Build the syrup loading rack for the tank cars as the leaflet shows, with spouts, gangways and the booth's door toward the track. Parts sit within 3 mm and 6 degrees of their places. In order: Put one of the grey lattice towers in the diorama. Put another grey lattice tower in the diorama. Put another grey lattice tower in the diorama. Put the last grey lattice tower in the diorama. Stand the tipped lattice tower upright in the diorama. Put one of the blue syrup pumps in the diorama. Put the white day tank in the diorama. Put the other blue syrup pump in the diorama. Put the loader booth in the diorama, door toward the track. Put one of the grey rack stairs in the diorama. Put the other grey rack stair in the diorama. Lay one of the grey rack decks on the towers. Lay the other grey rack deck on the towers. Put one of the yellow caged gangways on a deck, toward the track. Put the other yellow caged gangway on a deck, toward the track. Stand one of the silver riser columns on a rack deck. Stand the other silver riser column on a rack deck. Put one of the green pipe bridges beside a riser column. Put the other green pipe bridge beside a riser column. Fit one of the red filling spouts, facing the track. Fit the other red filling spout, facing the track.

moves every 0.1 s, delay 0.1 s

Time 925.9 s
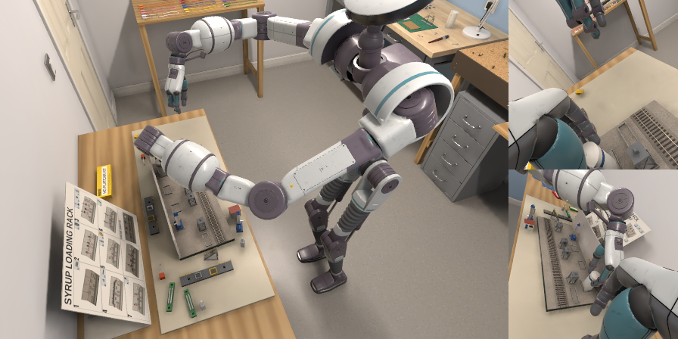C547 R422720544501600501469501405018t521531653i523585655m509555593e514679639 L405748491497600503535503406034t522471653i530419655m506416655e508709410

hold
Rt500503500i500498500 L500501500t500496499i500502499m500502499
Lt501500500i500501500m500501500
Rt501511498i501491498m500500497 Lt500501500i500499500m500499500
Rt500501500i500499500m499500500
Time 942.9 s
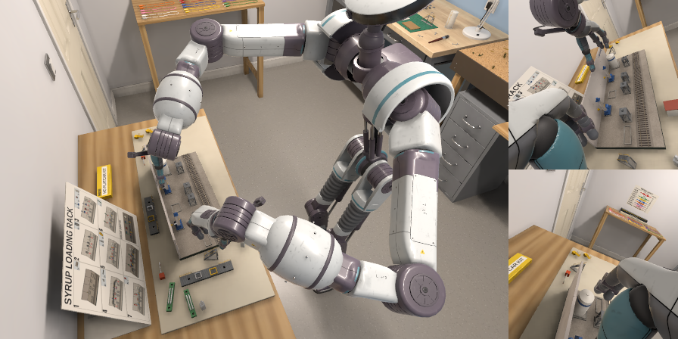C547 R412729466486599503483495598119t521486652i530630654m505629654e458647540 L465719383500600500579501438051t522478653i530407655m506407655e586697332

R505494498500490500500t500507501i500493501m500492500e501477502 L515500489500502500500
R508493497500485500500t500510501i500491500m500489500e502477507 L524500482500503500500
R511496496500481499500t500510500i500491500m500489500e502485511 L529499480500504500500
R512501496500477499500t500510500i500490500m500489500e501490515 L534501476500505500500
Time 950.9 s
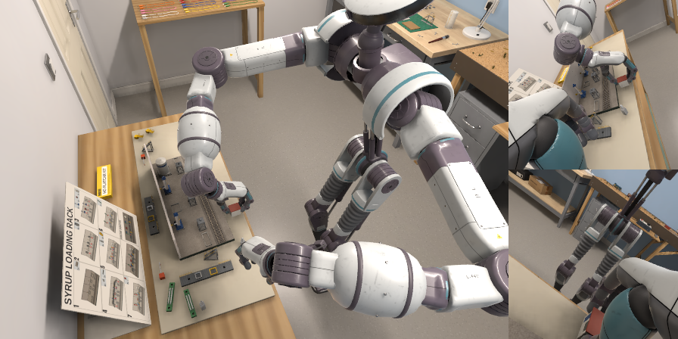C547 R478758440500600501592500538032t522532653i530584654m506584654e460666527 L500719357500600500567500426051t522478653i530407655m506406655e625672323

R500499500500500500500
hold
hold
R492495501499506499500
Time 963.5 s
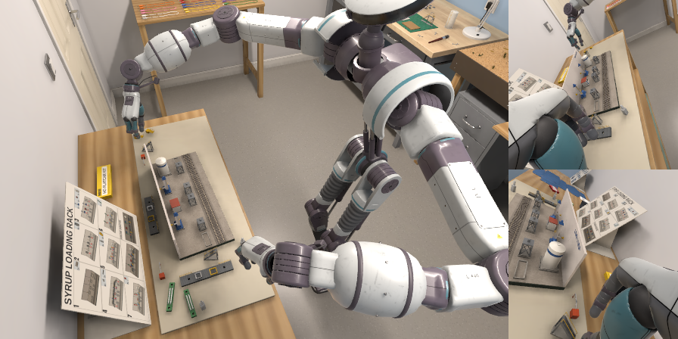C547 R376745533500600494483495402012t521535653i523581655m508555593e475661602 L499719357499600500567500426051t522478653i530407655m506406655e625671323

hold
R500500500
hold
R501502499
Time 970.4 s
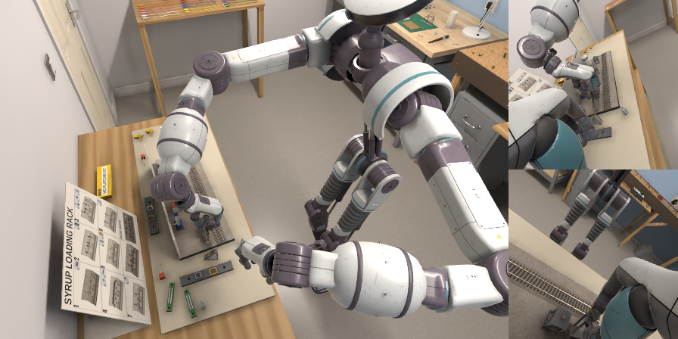C547 R455750413488598486596516525000t522543653i524573654m508554581e462662512 L499719357499600500567500426051t522478653i530407655m506406655e625671323

R500501500499499501500
R500501500499498502500
R500503500
R500504500500499501500
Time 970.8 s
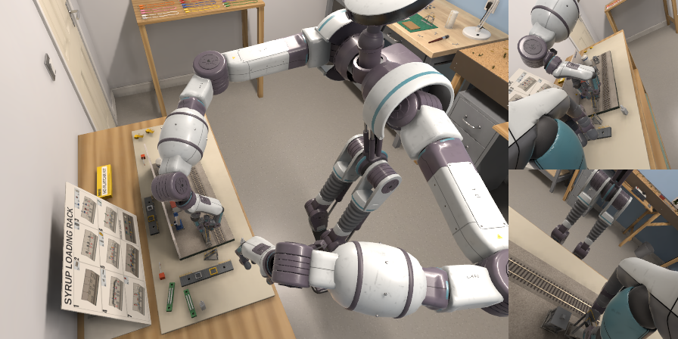C547 R455751413487598485595517526000t522543653i524573654m508554581e462662513 L500719357499600500567500426051t522478653i530407655m506406655e625671323

R500504500
R500503500
R500501501
R500501503
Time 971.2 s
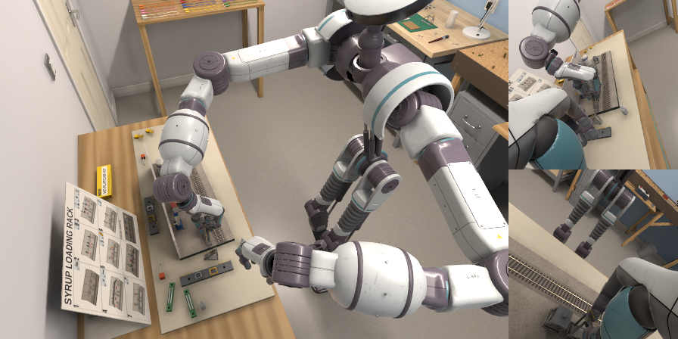C547 R455752413486598485595518527000t522543653i524573654m508554581e462663512 L500719357499600500567500426051t522478653i530407655m506406655e625671323

R501500504
R501500503501500499500
R498500499505500494500
R494500495510500489500
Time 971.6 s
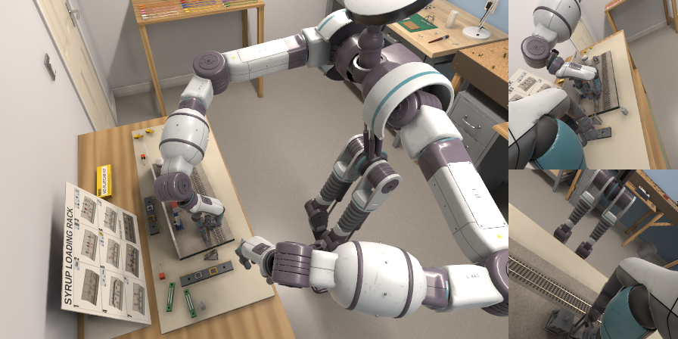C547 R455752415486598485595517527000t522543653i524573654m508554581e462663513 L500719357499600500567500426051t522478653i530407655m506406655e625671323

R492502491512500486500
R492503490512500487500
R495502494508500492500
hold
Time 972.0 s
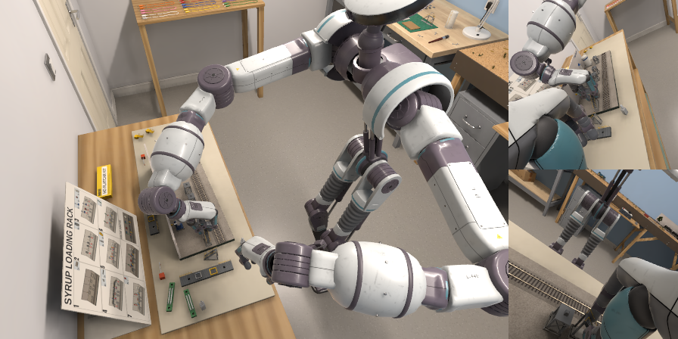C547 R453753413504600498596497527000t522543653i524573654m508554581e468669498 L499719357500600500567500426051t522478653i530407655m506406655e625672323

hold
R500500501
hold
R500501499
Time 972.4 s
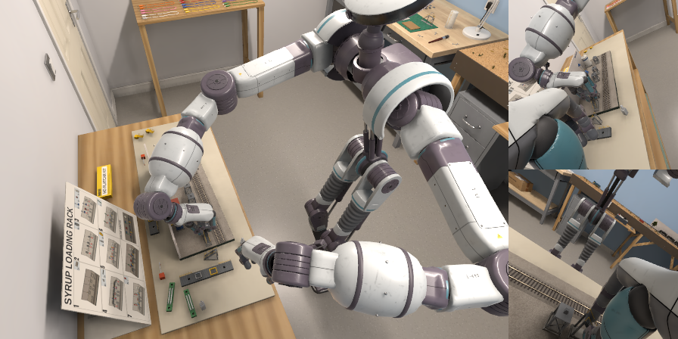C547 R453753412506600501596494527000t522543653i524573654m508554581e469670495 L500719358499600500567500426051t522478653i530407655m506406655e625671323

hold
Rt500504499i500497499m500501500
Rt500501500i500499500e502504500
Rt500499500i500501500m500499500
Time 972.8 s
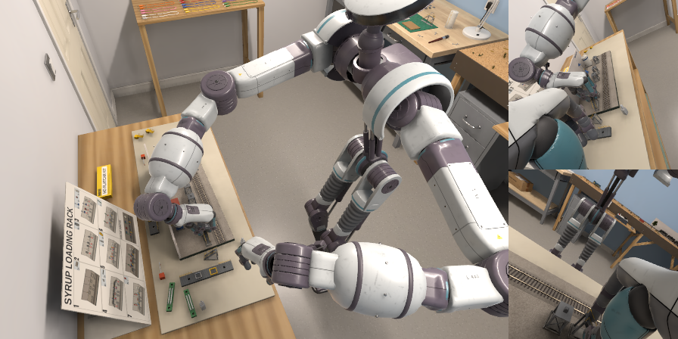C547 R453753412506600501596494527000t522543653i524574654m508554581e469670495 L499719357499600500567500426051t522478653i530407655m506406655e625671323

R500501500m500499500
Rt500499500i500501500
Rt500499500i500501500
Rt500497500i499503500
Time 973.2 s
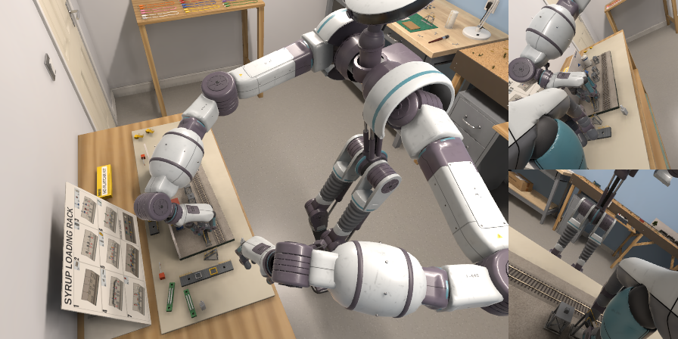C547 R453753412506600501596494527002t521542653i524575655m509554581e470671495 L500719357500600500567500426051t522478653i530407655m506406655e625672324

Rt500494500i499505500m500500503
Rm500500506
Rm500500504
Ri500501500m500500503
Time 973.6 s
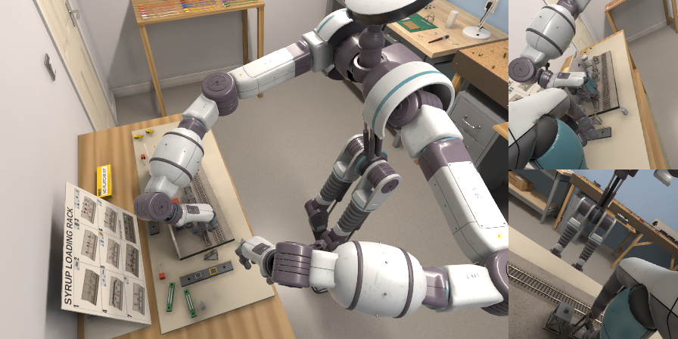C547 R453753412506600501596494527009t521537653i523580655m509554584e470671495 L500719357499600500567500426051t522478653i530407655m506406655e625671323

Rt500499500m500500503
hold
Rm500500503
R500499500m500500503
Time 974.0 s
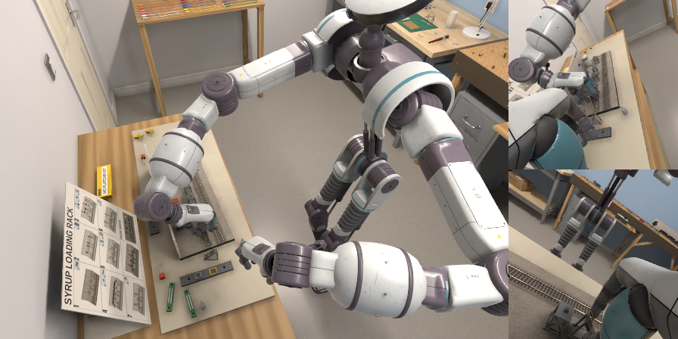C547 R453753412506600501596494527011t521536653i523581655m509554589e470671495 L500719357499600500567500426051t522478653i530407655m506406655e625671323

R500493499501503500500
R500486498501508500500m500501503
R501485496502514501500
R501489495502518501500
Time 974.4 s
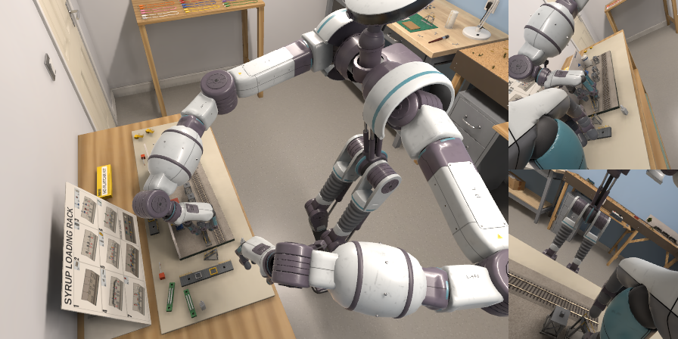C547 R453750412506600502598494520011t521535653i523581655m509554592e469670495 L500719357499600500567500426051t522478653i530407655m506406655e625671323

R502492494503523500500e493505517
R501492493503527500500
R501493492503530500500
R501493492503532500500
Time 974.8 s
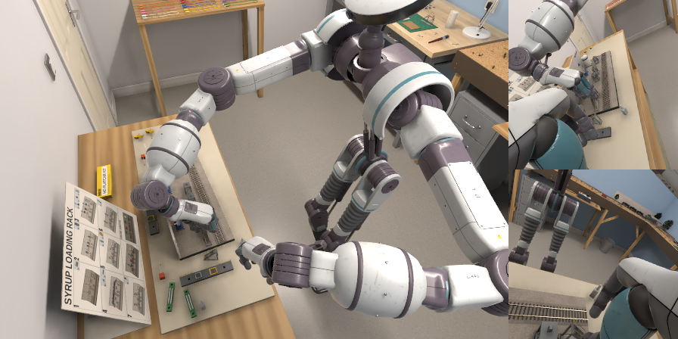C547 R454747409506600505599495487012t521535653i523581655m509554593e467671502 L500719357500600500567500426051t522478653i530407655m506406655e625672323

R501494492504533499500e491498527
R502495492503533498500e491496527
R501494492503533498500e491495528
R501495492502533497500e492496530
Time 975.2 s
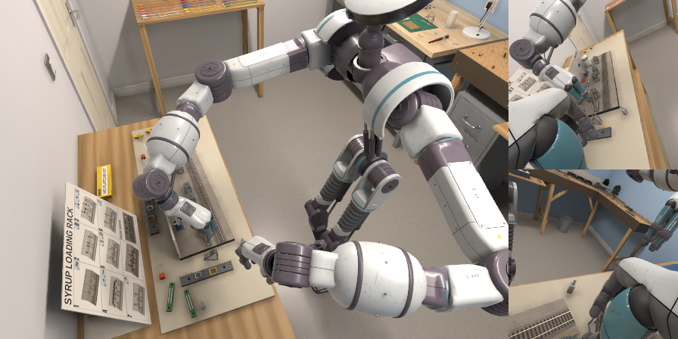C547 R454744405509599508583496445012t521535653i523581655m509554593e464670511 L500719357499600500567500426051t522478653i530407655m506406655e625671323

R501497492502533497500e492495529
R500496492502533497500e493492528
R501496493502532496500e494490527
R501498493501531496500e494488525
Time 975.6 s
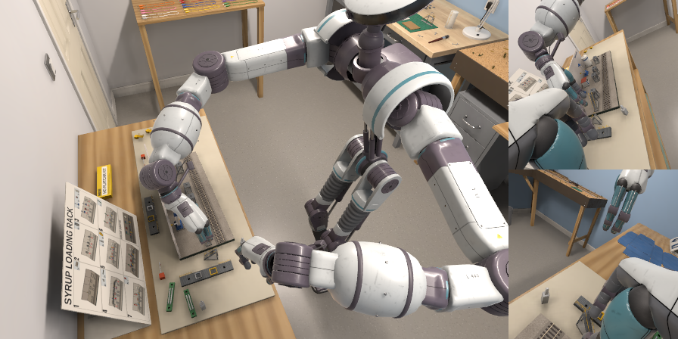C547 R454742402517598507550497414012t521535653i523581655m509554593e461667522 L499719357499600500567500426051t522478653i530407655m506406655e625671323

R501499494500529497500e495485522
R501500494500527497500e496482518
R501500495500525497500
R501505496500522497500
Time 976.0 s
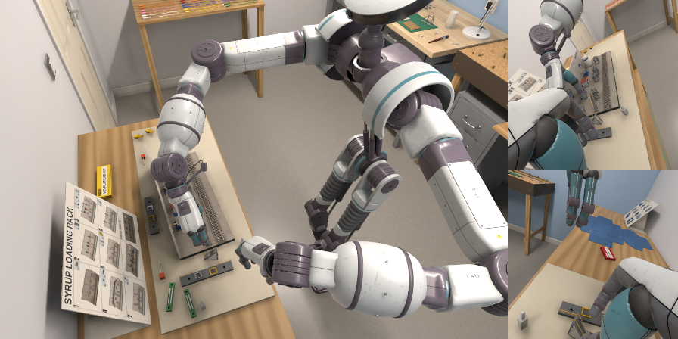C547 R455741399523597500513497401012t521535653i523581655m509554593e459661529 L499719357499600500567500426051t522478653i530407655m506406655e625671323

R501513497500517498500
R500518497499512499500
R500515498499507499500
R500506499
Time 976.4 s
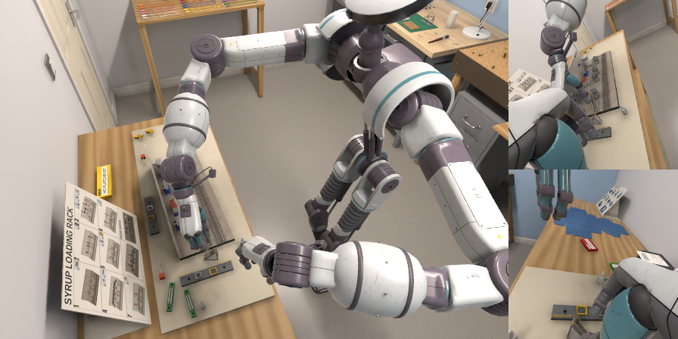C547 R455747398525597495491497400012t521535653i523581655m509554593e459657531 L500719357500600500567500426051t522478653i530407655m506406655e625671323

hold
hold
hold
R506506495e501496492
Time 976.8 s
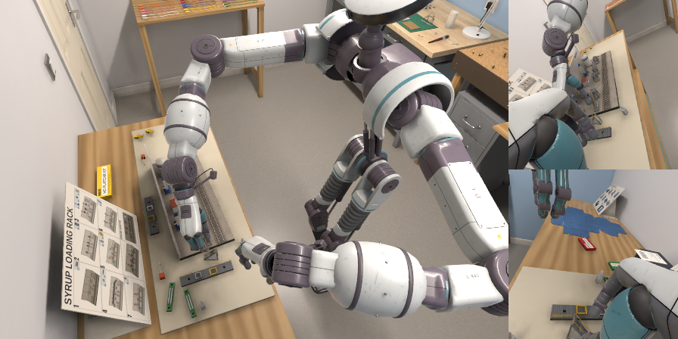C547 R455747398526597494490497401012t521535653i523581655m509554593e459657531 L500719357499600500567500426051t522478653i530407655m506406655e625671323

R511512490501501501500e502497486
R511518490e502502486
R506519494e501508491
R502517498e501509495
